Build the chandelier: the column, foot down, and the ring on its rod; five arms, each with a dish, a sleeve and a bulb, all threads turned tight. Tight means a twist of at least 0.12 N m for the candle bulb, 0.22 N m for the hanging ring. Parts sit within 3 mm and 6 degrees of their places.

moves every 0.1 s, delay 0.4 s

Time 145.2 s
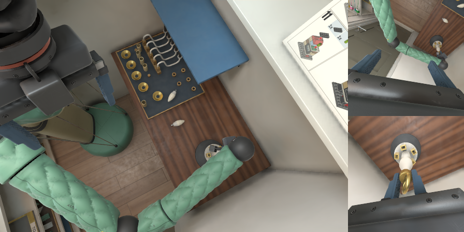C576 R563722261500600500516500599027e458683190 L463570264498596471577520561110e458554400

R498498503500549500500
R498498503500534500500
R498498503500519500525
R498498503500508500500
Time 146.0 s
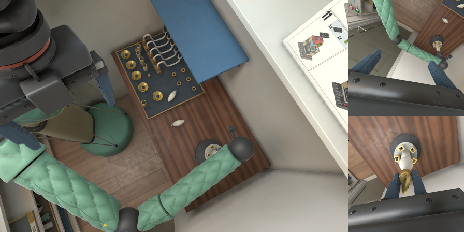C576 R562722261500600500598500521032e457692194 L462570264498596471577520561110e458554400

hold
hold
hold
hold
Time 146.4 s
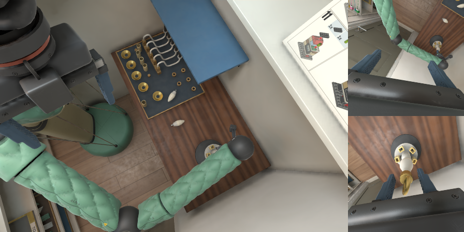C576 R562722261500600500598500521052e457692194 L462570264498596471577520561110e458555400

R498498502500476500500
R499498501500452500500
R499498500500445500500e506484497
R499498500500444500500
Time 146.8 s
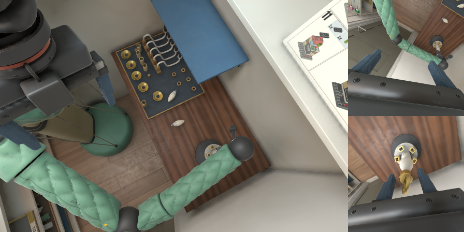C576 R562722261500600500598500521052e457692194 L462570264498596471577520561110e458555400

R498497500500445500500
R498498502500444500500
R499498501500444500500
R499498501500444500500e506488500
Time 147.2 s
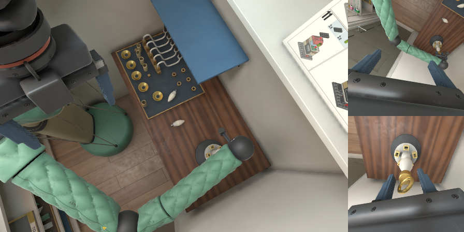C576 R562722261500600500546500589052e458685191 L462570264498596471577520561110e459554400

R499497501500445500500
R498497501500446500500
R498498501500447500500
R499498501500448500500
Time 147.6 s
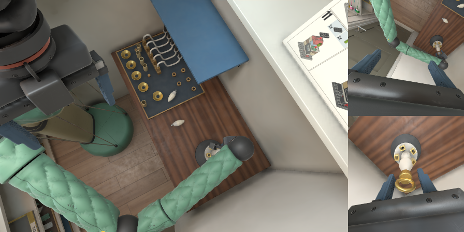C576 R562722261500600500473500596052e459680189 L463570264498596471577520561110e459554400

R499499501500448500500e506490502
R498498501500448500500
R498497501500456500500
R499497502500472500465
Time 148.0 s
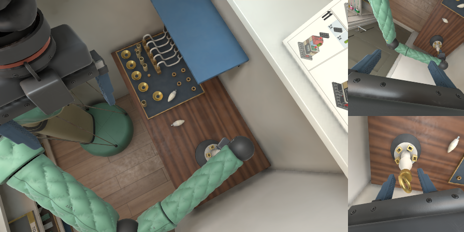C576 R562722261500600500407500537052e460676187 L462570264498596471577520561110e459554400

R499498501500484499500
hold
hold
hold
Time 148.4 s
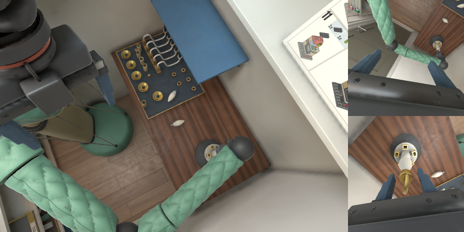C576 R562722261500600500401500484052e460672186 L462570264498596471577520561110e458554400

hold
R499498501500501500500
R499498501500516500500
R499498501500538500500
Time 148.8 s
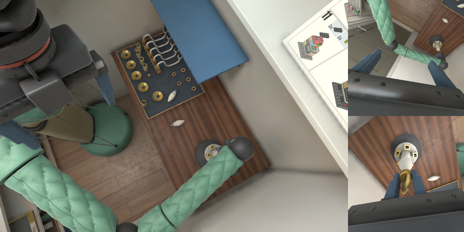C576 R562722261500600500402500479027e460672186 L462570264498596471577520561110e458554400

R499498501500551500500
R498498501500552500500
R498498501500554500500e504509509
R498498502500554500500
R498498502500554500500
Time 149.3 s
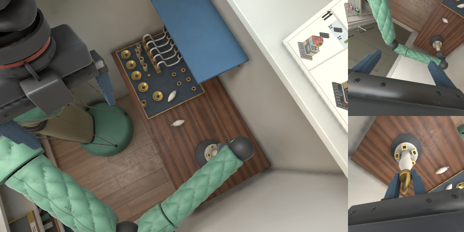C576 R562722261500600500407500536027e460675187 L463570264498596471577520561110e459554400

R498498502500554500500
R498498502500556500500
R498498502500556500500e502513511
R498498502500555500500
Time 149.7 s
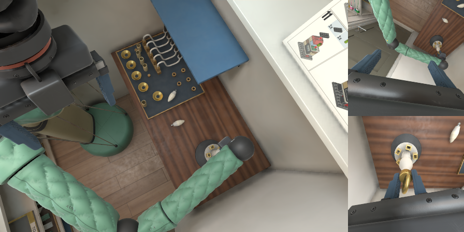C576 R563722261500600500453500588027e459679188 L463570264498596471577520561110e458554400

R498498502500556500500
R498498502500556500500e502513512
R498498503500557500500
R498498503500550499500
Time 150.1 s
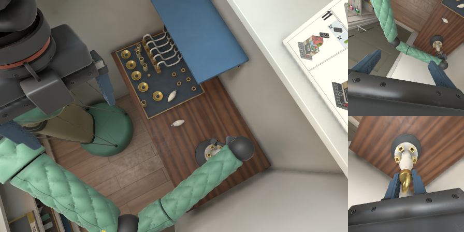C576 R563722261500600500545500589027e458684190 L462570264498596471577520561110e458554400

R498498503500533499500
R498498503501520500525
R498498503501508500500
hold
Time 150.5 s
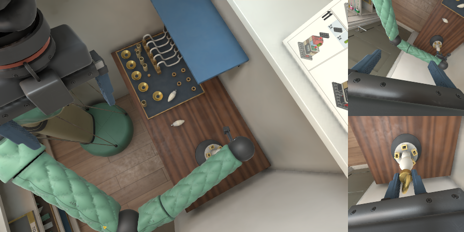C576 R562722261500600499595500532027e458690193 L462570264498596471577520561110e459554400

hold
hold
hold
hold
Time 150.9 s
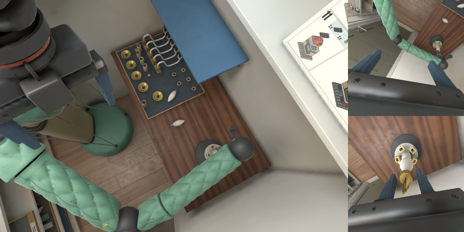C576 R562722261500600500598500521052e457692195 L462570264498596471577520561110e459554400

hold
R499498500
hold
hold
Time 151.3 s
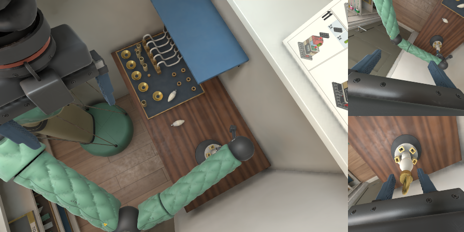C576 R562722261500600500598500521052e457692194 L463570264498596471577520561110e459554400

hold
R498498501500477500500
R498498501500453500500e506486497
R499498500500445499500
R499498500500445499500
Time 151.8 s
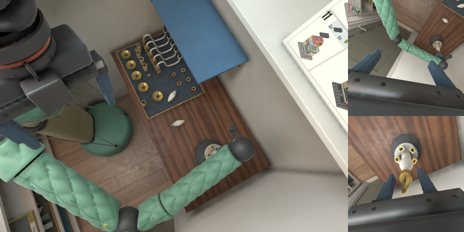C576 R562722261500600500598500521052e457692194 L462570264498596471577520561110e459554400

R498498501500444500500
R498498502500445500500
R499497501500445500500e507487500
R499497501499444500500
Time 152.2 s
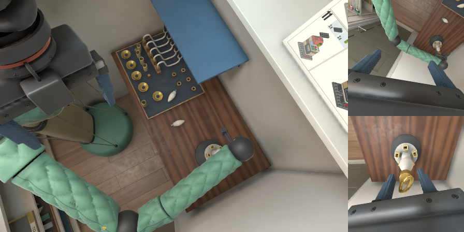C576 R562722261500600500554500584052e458686191 L463570264498596471577520561110e459554400

R499497501500446500500
R498499501500447500500
R499498501500447500500
R499498501500447500500
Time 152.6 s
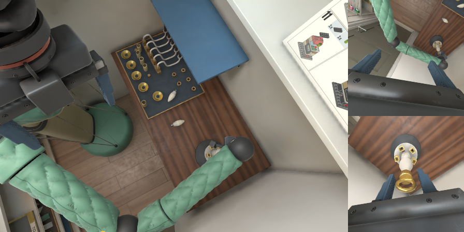C576 R562722261500600500483500599052e459680188 L463570264498596471577520561110e459554400

R498498501500446500500e506490502
R498497501500447500500
R499497501500457500500
R499498501500470500465
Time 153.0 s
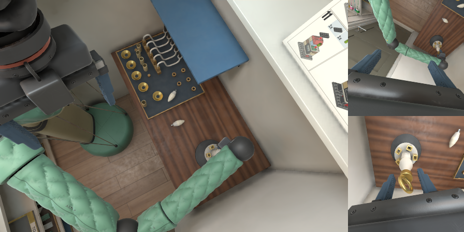C576 R563722261500600500411500546052e460676187 L462570264498596471577520561110e458554400

R499498501500485499500
R498498501500495499500
R498498501500499500500
hold
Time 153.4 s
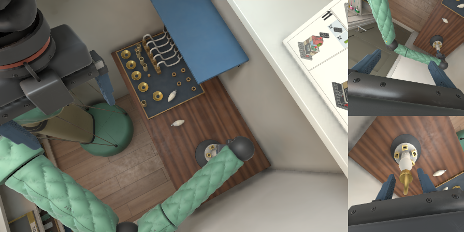C576 R562722261500600500401500487052e460673186 L462570264498596471577520561110e458554400

hold
R498498501500501500500
R498498501500516500500
R498498501500538500500
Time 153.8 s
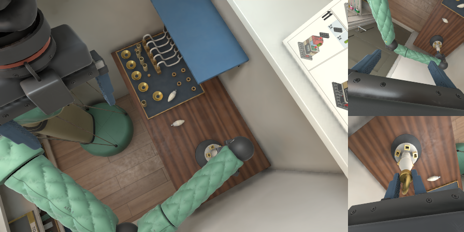C576 R562722261500600500402500479027e460672186 L462570264498596471577520561110e458554400

R499498501500550500500e504509509
R499498501500553500500
R499498501500553500500
R499498501500553500500
R499498501500553500500e503511510
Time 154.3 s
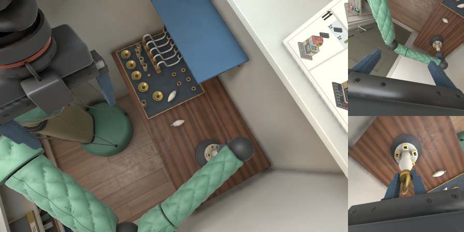C576 R562722261500600500404500527027e460675186 L463570264498596471577520561110e458554400

R499498501500556500500
R499498501500556500500
R499498501500555500500e502512510
R499498501500557500500
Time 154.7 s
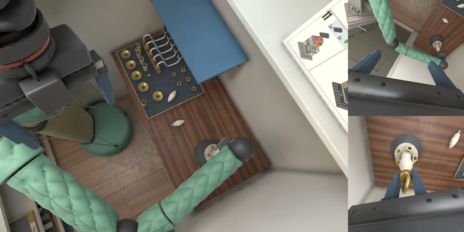C576 R562722261500600500444500583027e459679188 L462570264498596471577520561110e458554400

R499498501500556500500
R499498501500555500500
R499499501500555500500e502513512
R499499501500550499500
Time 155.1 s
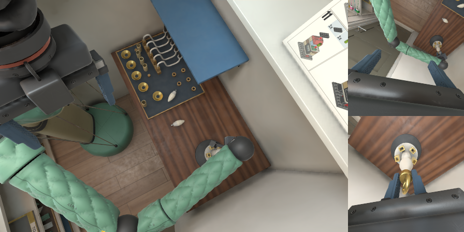C576 R562722261500600500526500597027e458684190 L463570264498596471577520561110e459554400

R499498501500535500500
R499498501500519500525
R499498501500508500500
hold
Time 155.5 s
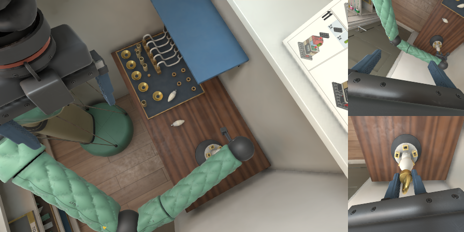C576 R562722261500600500589500545027e457690193 L462570264498596471577520561110e459554400

hold
hold
R498498501
hold
